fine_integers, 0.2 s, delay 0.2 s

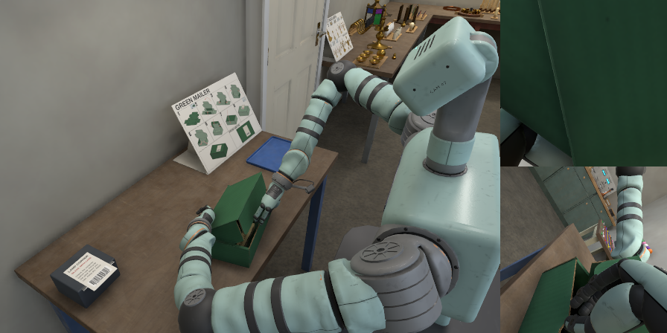R 417 -63 96, 27 18 -95, 9 97 21, 9, tips 12 28 104, 18 50 106, 3 50 105. L 607 9 72, 78 -25 -57, 15 96 -22, 18, tips 12 -25 104, 17 -55 105, 3 -56 105. Base. Camera 105 578 804, 39 -71 -58, -88 -48 0
41735,-6280,9607,1677,28596,2888,873,1245,2847,10441,1799,4966,10560,327,4993,10524,60669,921,7220,478,22006,-3319,1761,1194,-2499,10357,1728,-5462,10493,348,-5578,10541,0,0,0

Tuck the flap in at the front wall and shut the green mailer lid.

41602,-6329,9642,1593,28111,3004,978,1250,2804,10451,1801,4960,10560,351,5180,10559,60666,1036,7180,650,20790,-2949,1983,1293,-2308,10455,1727,-5522,10495,351,-5576,10552,5,-3,-1
